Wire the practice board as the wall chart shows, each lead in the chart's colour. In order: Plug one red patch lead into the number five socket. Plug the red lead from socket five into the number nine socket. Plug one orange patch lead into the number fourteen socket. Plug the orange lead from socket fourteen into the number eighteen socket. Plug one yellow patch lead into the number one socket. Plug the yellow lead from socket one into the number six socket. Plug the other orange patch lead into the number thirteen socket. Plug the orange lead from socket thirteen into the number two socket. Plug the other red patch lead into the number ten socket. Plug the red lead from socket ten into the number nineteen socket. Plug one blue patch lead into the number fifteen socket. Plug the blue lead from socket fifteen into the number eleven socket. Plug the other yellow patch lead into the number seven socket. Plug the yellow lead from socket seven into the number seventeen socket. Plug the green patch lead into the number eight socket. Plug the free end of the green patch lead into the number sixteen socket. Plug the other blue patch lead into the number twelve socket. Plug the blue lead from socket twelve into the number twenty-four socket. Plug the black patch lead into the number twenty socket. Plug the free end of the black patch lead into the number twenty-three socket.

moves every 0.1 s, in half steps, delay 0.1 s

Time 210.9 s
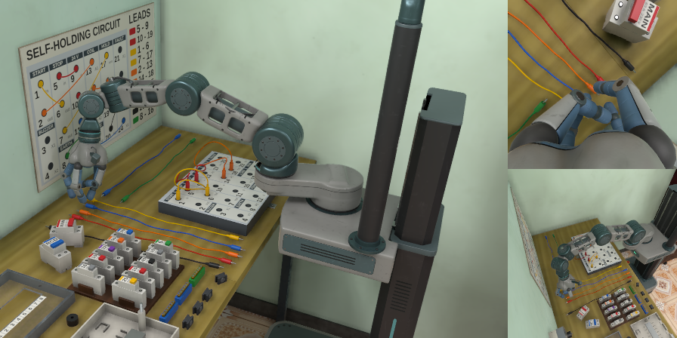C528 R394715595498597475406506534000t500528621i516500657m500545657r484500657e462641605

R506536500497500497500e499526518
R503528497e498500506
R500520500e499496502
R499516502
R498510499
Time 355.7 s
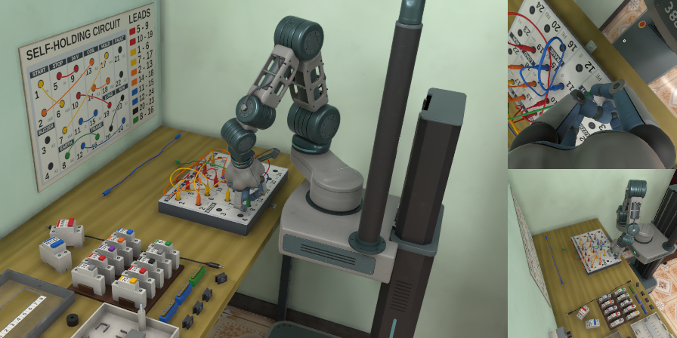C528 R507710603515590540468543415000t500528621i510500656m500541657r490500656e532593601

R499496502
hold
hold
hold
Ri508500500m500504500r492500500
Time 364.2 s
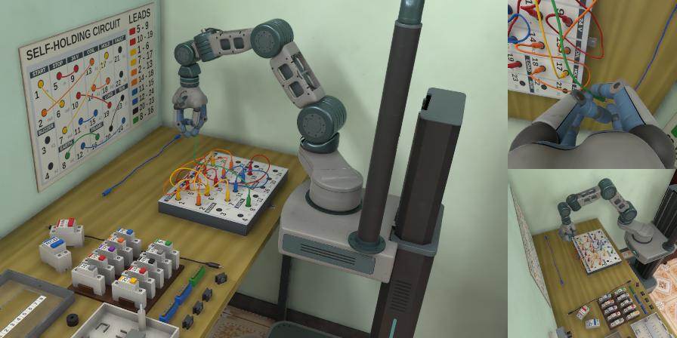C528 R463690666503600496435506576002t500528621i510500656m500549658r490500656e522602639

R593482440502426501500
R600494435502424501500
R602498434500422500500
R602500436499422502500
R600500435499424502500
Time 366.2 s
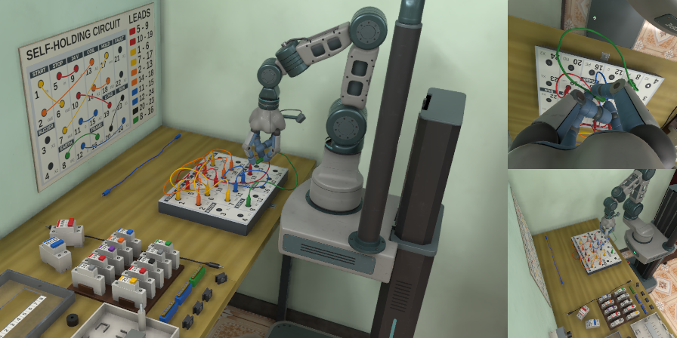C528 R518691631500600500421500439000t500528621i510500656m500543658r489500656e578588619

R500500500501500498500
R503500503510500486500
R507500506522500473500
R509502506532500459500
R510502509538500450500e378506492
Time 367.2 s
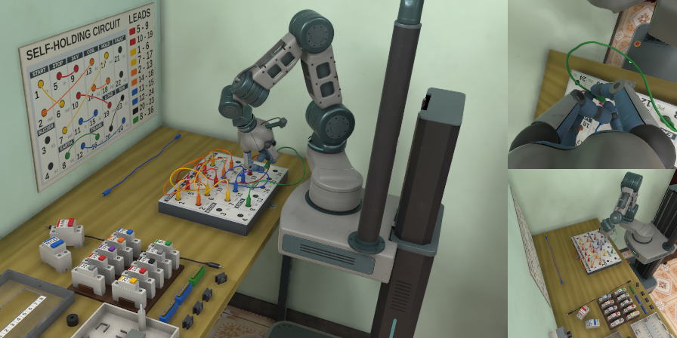C528 R523698635549579537437561453000t500528621i510500656m500543658r489500656e537593614

R506552502
R502538501
R498526499
R497516497
R497508497
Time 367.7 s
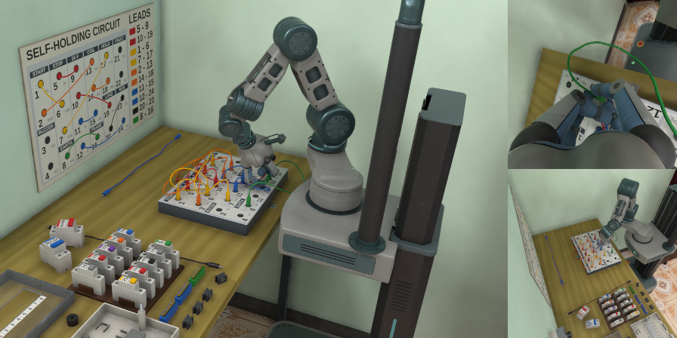C528 R524708636549579537437562453000t500528621i510500656m500543658r489500656e530597612

R495506497
R493504496
R491504494
R491504494
R493500494503500497500
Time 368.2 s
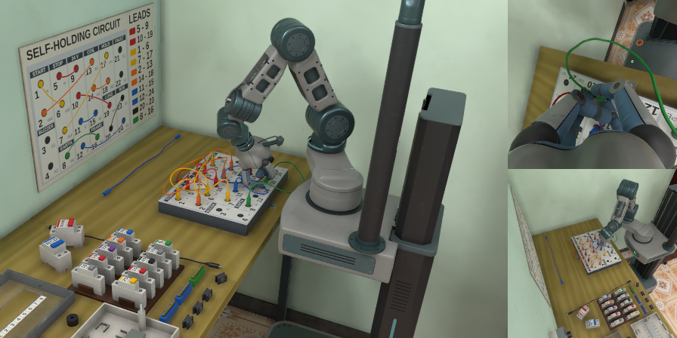C528 R522708634549579537437562453000t500528621i510500656m500540657r489500657e528597612

R491498494504500491500
R486496490507498487500
R484496490510498486500
R485498488509500490500
R485500488506500493500
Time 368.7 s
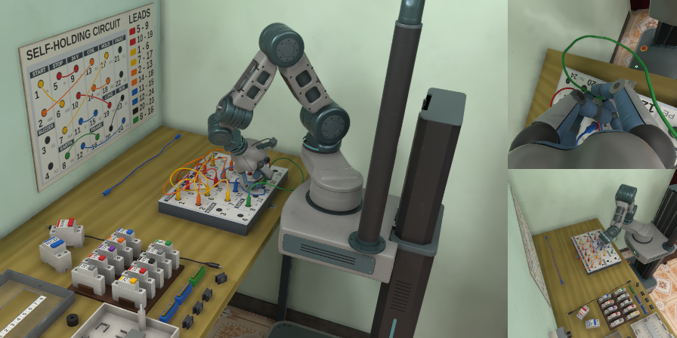C528 R520707632556571543443570457000t500528621i510500656m500542657r489500657e520601607

R486500490499500502500
R487500493491500512500e534494513
R495500497481500524500e570476531
R502500501475500533500
R503504503475500533500
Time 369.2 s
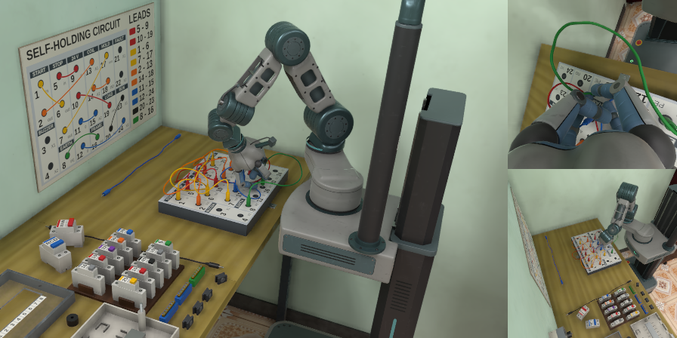C528 R518707631545582535435557450000t500528621i510500656m500542657r489500657e530597612

R501508504478500529500
R501514502485500517500m500499500
R502516501494500507500
R500518500
R500518500m500499500
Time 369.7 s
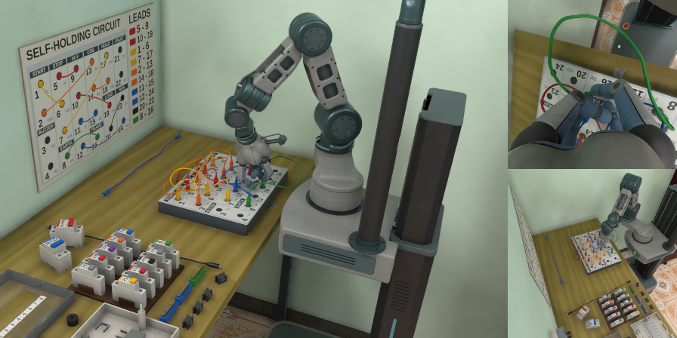C528 R518710631534590526428543445000t500528621i509500655m500542657r489500656e539594616

R499512502
hold
hold
R499502502
R498496499
R498496499
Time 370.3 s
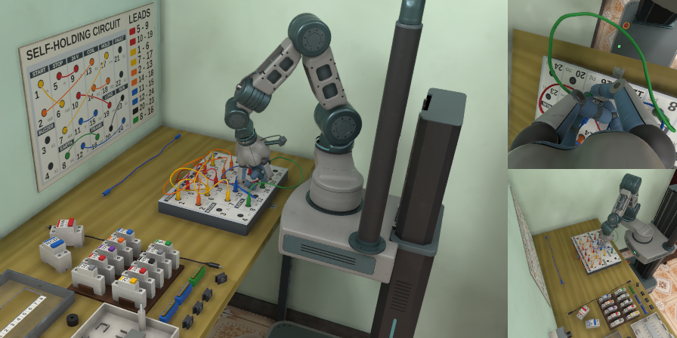C528 R518710631534590526428543445000t500528621i510500656m500541657r490500656e540594616

hold
hold
Ri508500500m500504500r492500500
hold
Ri508500500r492500500
Ri509500500r491500500
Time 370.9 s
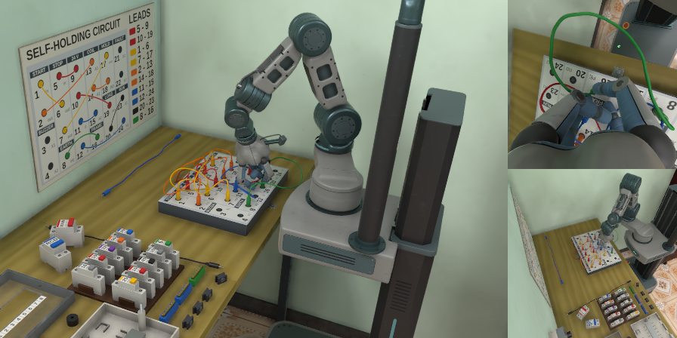C528 R518709631534590526428543445000t500528621i516500656m500544657r483500656e540594616

Ri505500501r496500501
Rr498500501
Ri500500502r501500501
hold
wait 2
R501482502495500505500
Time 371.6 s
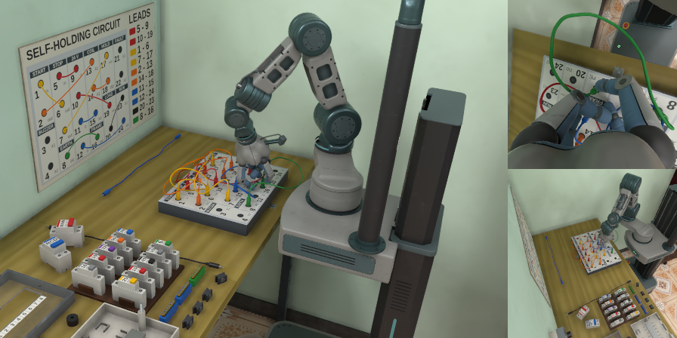C528 R518709631534590526428543445000t500528621i520500658m500545657r480500657e540594616

R501460502491500512500
R499430502484500523500
R491408502478498529500
R468410502475496533500
R442428501475496531500
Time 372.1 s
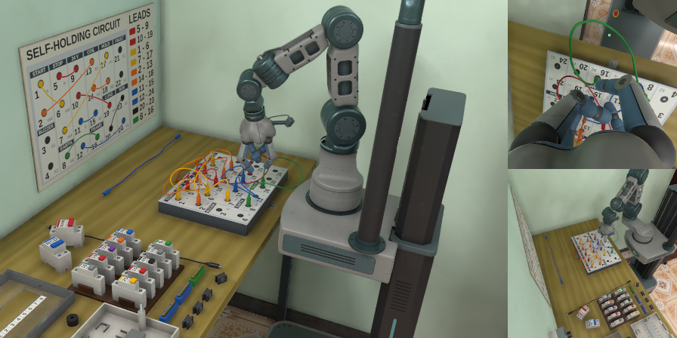C528 R514691631513599511423517439000t500528621i520500658m500545657r480500657e566588620

R412458497479494523500
R389482495486492515500
R375496494492492508500
R372500493497492503500
R374500491499492502500
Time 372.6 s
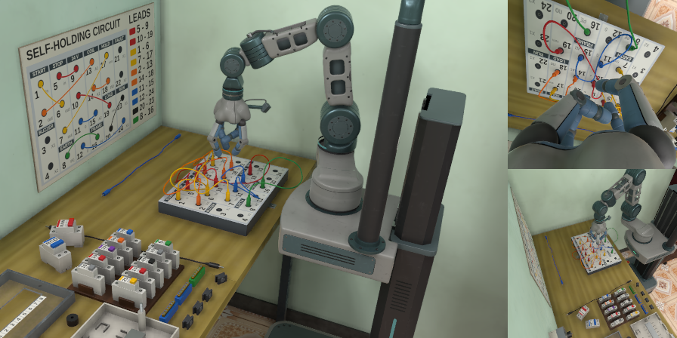C528 R486685629501600500426500433000t500528621i520500658m500545657r480500657e550590622

R375500489501492502500
R372500491501492502500e390534500
R372502491499492502500
R374502491499492502500
R372502491499492502500
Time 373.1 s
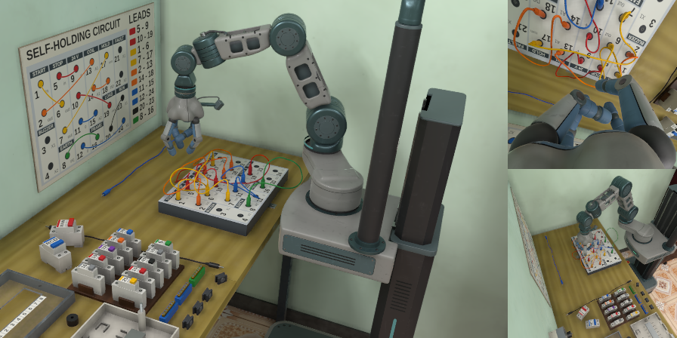C528 R452685627500600499431500427000t500528621i520500658m500545657r480500657e521599622

R373502489499492504500
R374502491498494506500
R376502492498496508500
R378510490499498510500
R387530491497498512500
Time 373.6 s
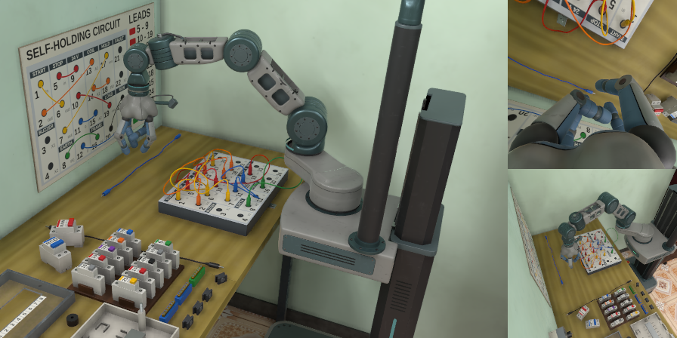C528 R419686625496600497435496424000t500528621i520500658m500545657r480500657e492612620

R401550492497500510500
R422572496497500505500
R441582497496500501500
R463570498496500501500e460560504
R480550499496500501500
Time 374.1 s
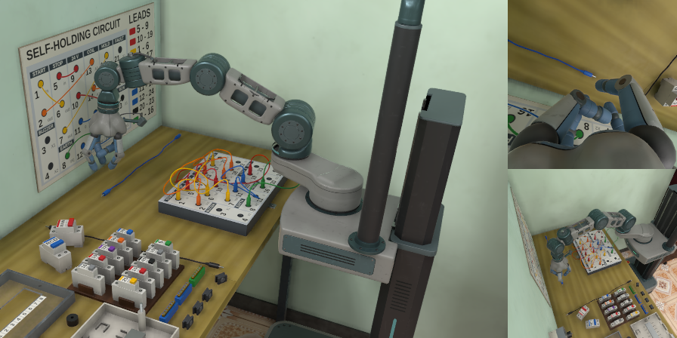C528 R400703624494600493436491424000t500528621i520500658m500545657r480500657e475629619

R494524500
R498508499
hold
hold
hold
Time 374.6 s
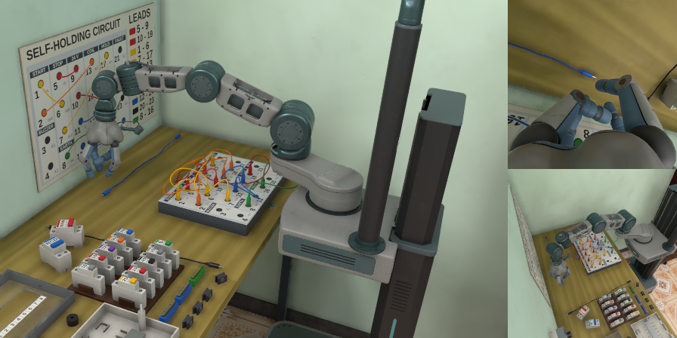C528 R399706624493599492436490424000t500528621i520500658m500545657r480500657e474631620

hold
R503512505506492500500
R505526512515482498500
R506540516523472500500
R507546519527468501500
R511542520525470500500
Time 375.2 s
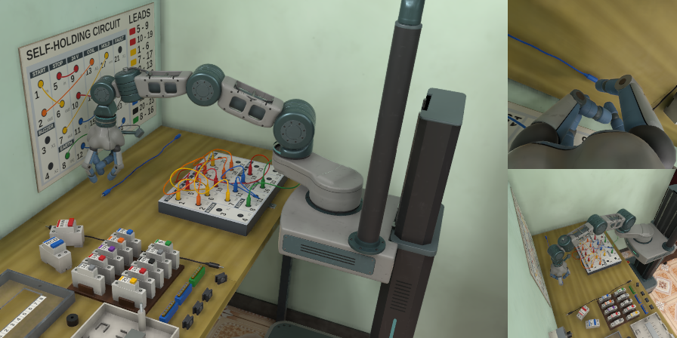C528 R400712626494600503448499415000t500528621i520500658m500545657r480500657e474634616

R508534517520476501500
R504530509512486501500
R503528505
R500524500502500501500
R500520500
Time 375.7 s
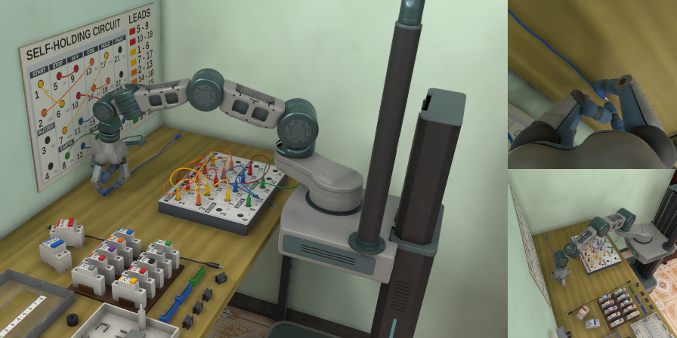C528 R401721630493599513461509409000t500528621i520500658m500545657r480500657e474636613

R501512498
R500508500
hold
hold
Rm500501501
